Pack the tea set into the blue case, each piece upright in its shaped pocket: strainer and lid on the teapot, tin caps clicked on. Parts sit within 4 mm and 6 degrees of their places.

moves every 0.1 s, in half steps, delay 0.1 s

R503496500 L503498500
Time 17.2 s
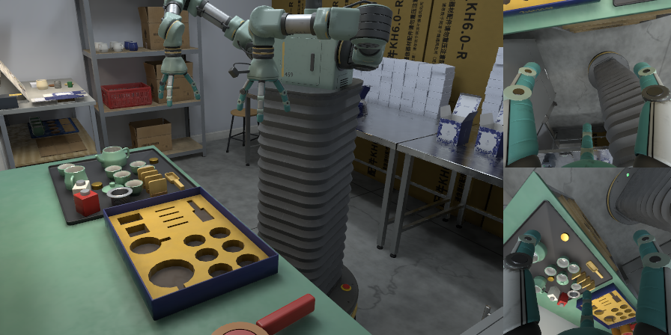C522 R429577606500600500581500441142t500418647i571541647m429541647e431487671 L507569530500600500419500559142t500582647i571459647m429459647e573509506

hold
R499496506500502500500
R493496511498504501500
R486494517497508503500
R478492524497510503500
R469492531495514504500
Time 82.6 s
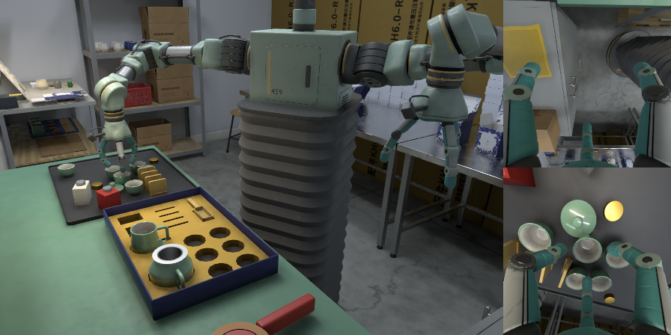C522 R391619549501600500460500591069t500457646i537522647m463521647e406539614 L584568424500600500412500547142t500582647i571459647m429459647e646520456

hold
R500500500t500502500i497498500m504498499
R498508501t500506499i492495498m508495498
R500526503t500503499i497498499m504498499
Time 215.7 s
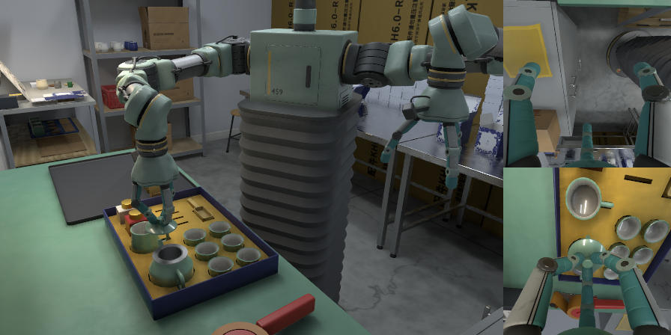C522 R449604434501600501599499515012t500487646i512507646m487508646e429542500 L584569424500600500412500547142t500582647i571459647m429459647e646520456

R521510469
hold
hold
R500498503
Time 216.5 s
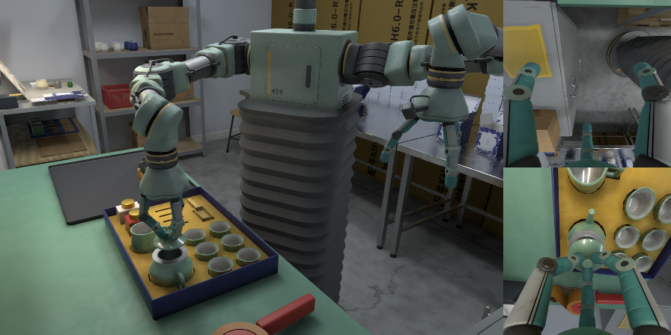C522 R456607423501600500599499515012t500487646i512507646m487508646e439543493 L584569424500600500412500547142t500582647i571459647m429459647e646520456

R498508504
R499506506
hold
hold
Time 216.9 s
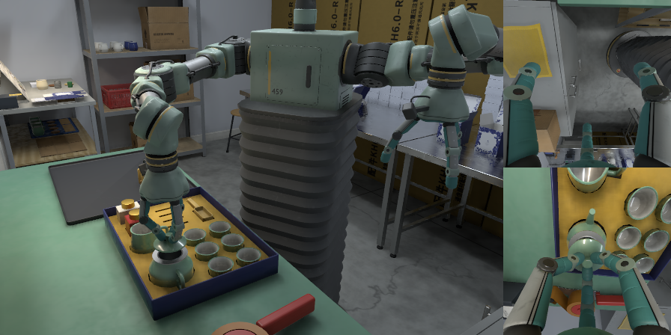C522 R456608423501600500599499515012t500487646i512507646m487508646e439543493 L584569424500600500412500547142t500582647i571459647m429459647e646520456

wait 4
Rt500509496i490496495m512494494
hold
hold
hold
R498496504
R498496507
hold
hold
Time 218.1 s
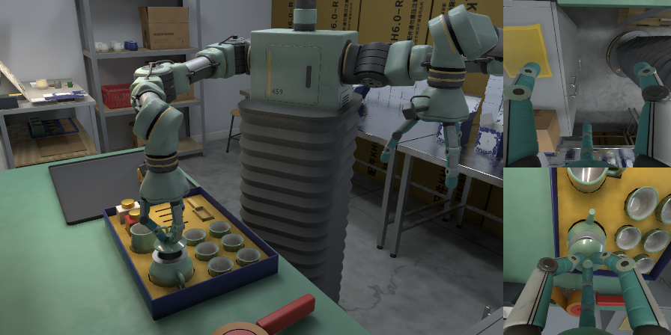C522 R456608423501600500599499515012t500487646i512508646m487509646e439544493 L584569424500600500412500547142t500582647i571459647m429459647e646520456

hold
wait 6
R495506504
R495514504
R495522504
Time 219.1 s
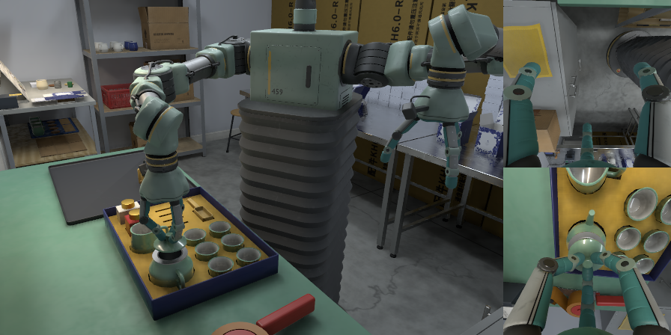C522 R455608424501600500599500515012t500487646i512508646m487509646e439544493 L584569424500600500412500547142t500582647i571459647m429459647e646520456

R498524504497500500500
R498524504
R498522504
hold
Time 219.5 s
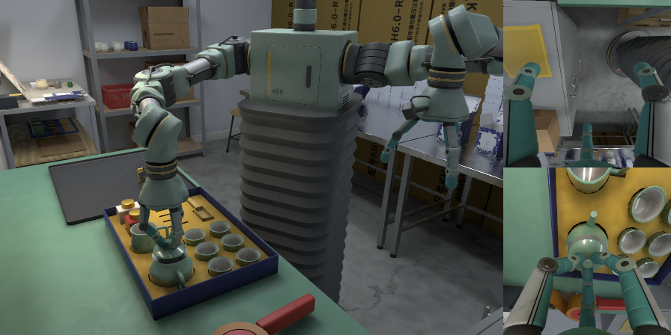C522 R455613424501600499599500515012t500487646i512508646m487509646e439546493 L584569424500600500412500547142t500582647i571459647m429459647e646520456

hold
R501500504i491497496
hold
hold
Rt500504498i495499498m506497497
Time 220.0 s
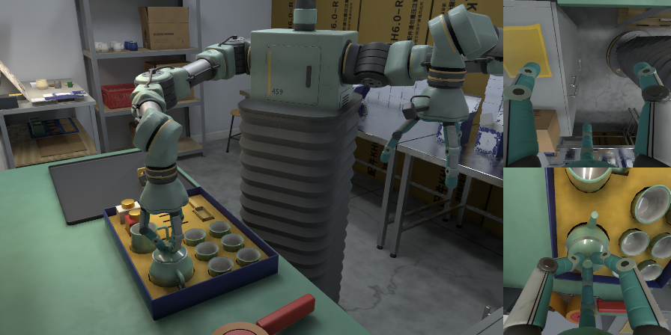C522 R455614424501600499599500515013t500487646i512508646m487509646e439548493 L584569424500600500412500547142t500582647i571459647m429459647e646520456

Rt500501500i499500500m501500500
Rt500498500i501501500m499501500
Rt500497500i503501500m498501500
Rt500496500i504502500m497502500
Rt500497500m497502500
Ri503502500m497502500
hold
